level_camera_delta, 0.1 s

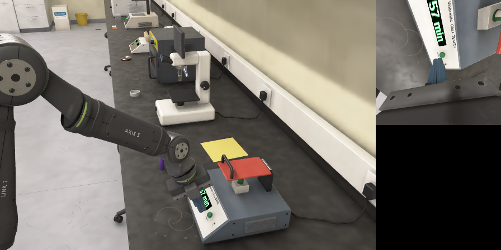R 32 643 721, 34 94 8, 91 -35 22, 0. Camera 734, 0 47 88, 100 1 0

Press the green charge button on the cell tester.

R488449498500500501535
